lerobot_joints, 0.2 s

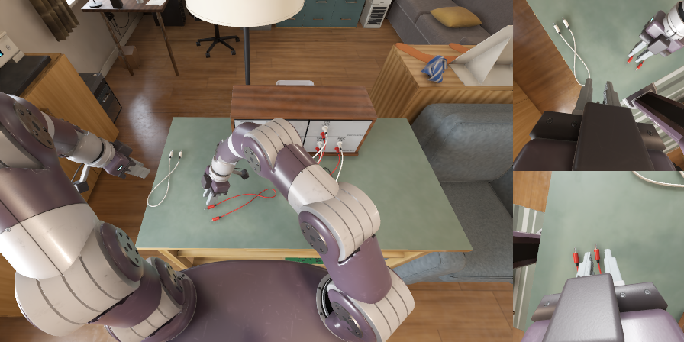R joints -35 46 27 70 41 39 -113, 415 167 62, -19 38 -91, 90 43 -1, 23. L joints 37 4 29 104 34 43 -103, 417 337 235, 29 -25 -92, -65 -76 0, 24. Torso joints 720. Base. Head 0 55. Camera 41 2 787, 56 0 -83, 0 -100 0
{"right_j1.pos": -35.5, "right_j2.pos": 45.8, "right_j3.pos": 27.3, "right_j4.pos": 70.4, "right_j5.pos": 40.7, "right_j6.pos": 38.9, "right_j7.pos": -112.9, "right_grip.pos": 25, "left_j1.pos": 36.8, "left_j2.pos": 3.6, "left_j3.pos": 29.0, "left_j4.pos": 103.5, "left_j5.pos": 33.9, "left_j6.pos": 43.0, "left_j7.pos": -102.6, "left_grip.pos": 25, "t1.pos": 720.1, "forward.pos": 0.0, "left.pos": 0.0, "turn_left.pos": 0.0, "pan.pos": -0.1, "tilt.pos": 55.0}

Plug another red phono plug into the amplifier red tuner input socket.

{"right_j1.pos": -35.4, "right_j2.pos": 46.1, "right_j3.pos": 27.5, "right_j4.pos": 70.2, "right_j5.pos": 41.1, "right_j6.pos": 38.6, "right_j7.pos": -113.3, "right_grip.pos": 25, "left_j1.pos": 36.8, "left_j2.pos": 3.7, "left_j3.pos": 29.0, "left_j4.pos": 103.5, "left_j5.pos": 33.9, "left_j6.pos": 43.1, "left_j7.pos": -102.6, "left_grip.pos": 25, "t1.pos": 720.1, "forward.pos": 0.0, "left.pos": 0.0, "turn_left.pos": 0.0, "pan.pos": 0.0, "tilt.pos": 55.1}
